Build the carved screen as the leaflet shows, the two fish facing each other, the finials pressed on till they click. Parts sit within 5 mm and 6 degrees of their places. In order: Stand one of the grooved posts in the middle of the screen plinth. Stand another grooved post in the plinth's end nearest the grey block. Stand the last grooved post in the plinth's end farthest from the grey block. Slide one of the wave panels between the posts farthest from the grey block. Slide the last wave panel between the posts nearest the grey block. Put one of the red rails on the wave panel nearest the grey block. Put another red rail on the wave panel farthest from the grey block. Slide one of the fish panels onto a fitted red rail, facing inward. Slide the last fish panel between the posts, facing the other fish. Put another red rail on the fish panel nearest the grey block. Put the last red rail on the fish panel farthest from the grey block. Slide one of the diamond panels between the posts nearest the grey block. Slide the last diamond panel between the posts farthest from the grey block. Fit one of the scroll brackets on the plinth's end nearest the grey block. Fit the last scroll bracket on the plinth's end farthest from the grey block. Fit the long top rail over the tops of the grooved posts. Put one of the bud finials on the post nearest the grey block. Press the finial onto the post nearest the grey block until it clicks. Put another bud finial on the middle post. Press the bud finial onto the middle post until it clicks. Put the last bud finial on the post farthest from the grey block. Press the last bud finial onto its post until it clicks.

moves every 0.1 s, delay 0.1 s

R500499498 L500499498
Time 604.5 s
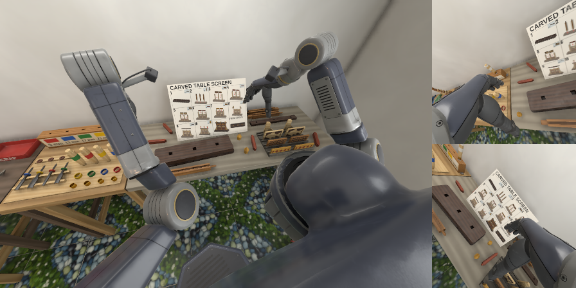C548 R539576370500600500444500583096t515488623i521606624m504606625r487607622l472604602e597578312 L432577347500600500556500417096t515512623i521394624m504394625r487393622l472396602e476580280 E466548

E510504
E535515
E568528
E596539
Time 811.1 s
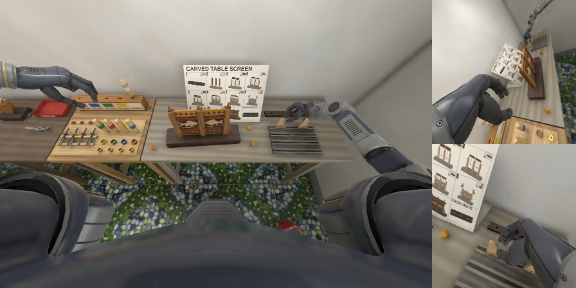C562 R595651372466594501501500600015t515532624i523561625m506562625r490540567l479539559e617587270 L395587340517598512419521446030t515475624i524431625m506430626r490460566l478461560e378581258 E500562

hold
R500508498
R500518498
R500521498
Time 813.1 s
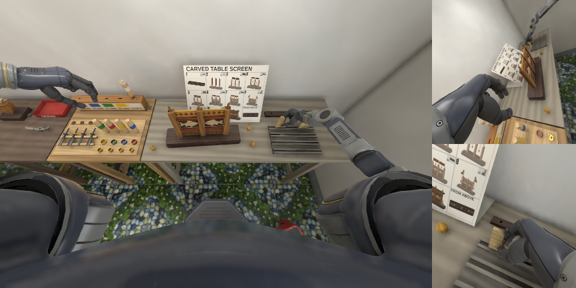C562 R592660371466594501501499600003t515538624i524556625m506556625r490540560l479539554e614593270 L395587340517598512419521446030t515475624i524431625m506430626r490460566l478461560e378581258 E500562

R457488491500498500500t502515495r500501498l500501498e507488501
R453489490e504489504
R450490490500498500500e501492507
R449490489500498501500r500501498l500501499e499496509
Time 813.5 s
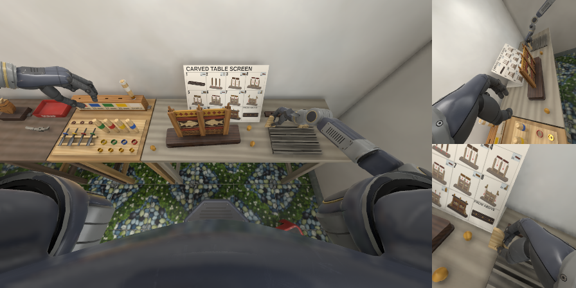C562 R571655367467594500498499600003t515538624i524555625m506556625r490541558l479541552e617587270 L395587340517598512419521446030t515475624i524431625m506430626r490460566l478461560e378581258 E500562

R449490489
R450491489500499501500
R453493490500498500500r499502499
R457495492
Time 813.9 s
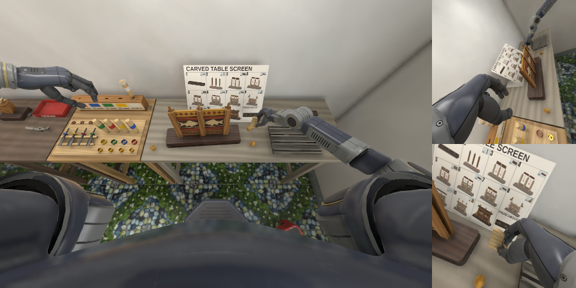C562 R549651363466594499495499600003t515538624i524555625m506556625r490542556l478542551e614590274 L395587340517598512419521446030t515475624i524431625m506430626r490460566l478461560e378581258 E500562

R460498493500499500500e486513513
R463501493e486512513
R469506495500499501500
R476510497
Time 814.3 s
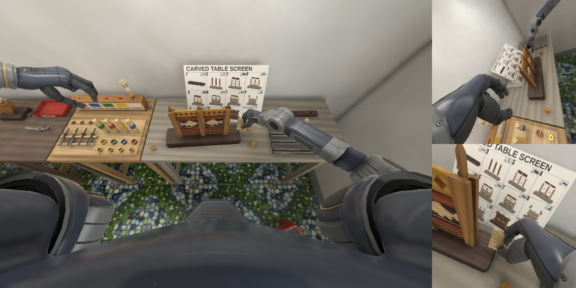C562 R534651360466594498494499600003t515538624i524555625m506556625r490543556l478542551e610595278 L395587340517598512419521446030t515475624i524431625m506430626r490460566l478461560e378581258 E500562

R485511499
R493510500
R498506500
hold
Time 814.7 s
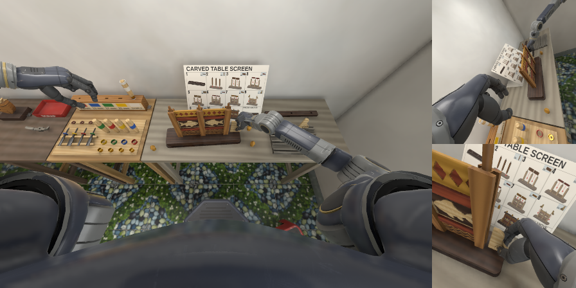C562 R528656360465594498494500600003t515538624i524555625m506556625r490543556l478542551e605599280 L395587340517598512419521446030t515475624i524431625m506430626r490460566l478461560e378581258 E500562

R501500499
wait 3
R500501499501500501500
R499502500501501502500
R498503500501501503500
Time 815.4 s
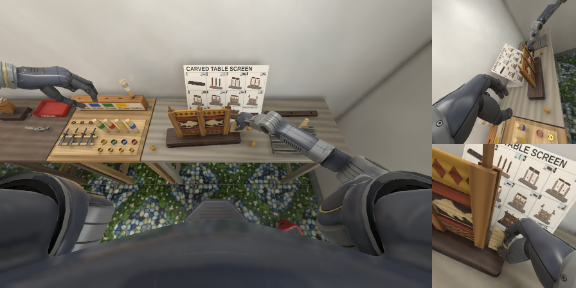C562 R528657361465594499494499600003t515538624i524555625m506556625r490543556l478542551e604601279 L395587340517598512419521446030t515475624i524431625m506430626r490460566l478461560e378581258 E500562

R498502499501501503500
R498501499
R497500499
R496500499
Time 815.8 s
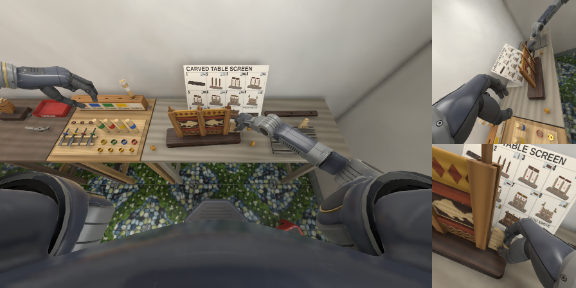C562 R527658361462592500495498600003t515538624i524555625m506556625r490543556l478542551e603602278 L395587340517598512419521446030t515475624i524431625m506430626r490460566l478461560e378581258 E500562

R496500498
R496501498500500498500
R496501499501500496500
R496501499501500496500
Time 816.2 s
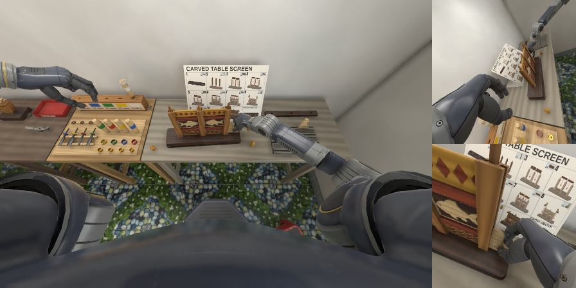C562 R525658361463593500495498600003t515538624i524555625m506556625r490543556l478542551e602603279 L395587340517598512419521446030t515475624i524431625m506430626r490460566l478461560e378581258 E500562

R497501499
R499501499500500499500
hold
hold
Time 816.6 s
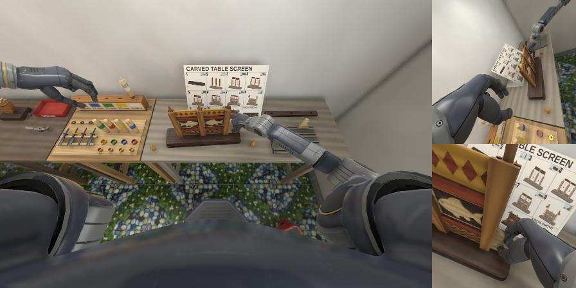C562 R524659361467594501495498600003t515538624i524555625m506556625r490543556l478542551e600604280 L395587340517598512419521446030t515475624i524431625m506430626r490460566l478461560e378581258 E500562

Rt501508498i499496499m500496498
Rt499500500i500499500m500499500
Rt500499500i500501500m500502500
Rt500498500i500503500m500503500
Rt500497500i500504500m500504500
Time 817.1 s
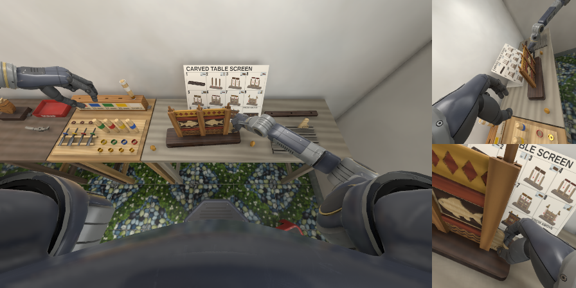C562 R524659361467594501495498600007t515535624i524557625m507558625r490543556l478542551e600604280 L395587340517598512419521446030t515475624i524431625m506430626r490460566l478461560e378581258 E500562

Rt500494500i500507500m500506500r500499502l500499502
Rt500495500r501497503l500499504
Rr500499505l500499502
Rr500499503l501498503
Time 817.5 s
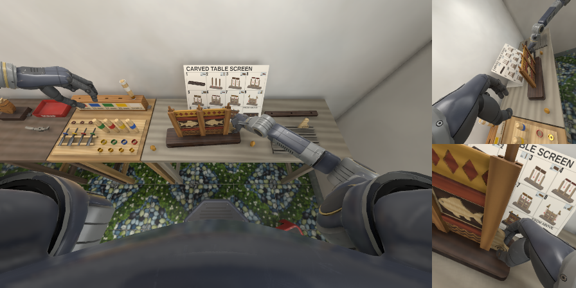C562 R524659361467594501495498600018t515530624i524564625m507563625r490541559l478541554e600604280 L395587340517598512419521446030t515475624i524431625m506430626r490460566l478461560e378581258 E500562

Rm500501500r500500502l501498503
R501499499r500500502l501499503
Rr500500502
R504489499r500500502l500500502
R510473499r500500502e512484504
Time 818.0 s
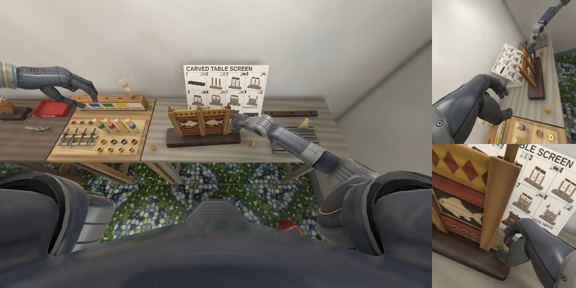C562 R524658360467594500495498600020t515530624i524564625m507564625r490541563l479539558e601604280 L395587340517598512419521446030t515475624i524431625m506430626r490460566l478461560e378581258 E500562

R515462499r500500502e517477505
R516459499r500500502l500500501
R518463500500500499500
R521471501500500497500
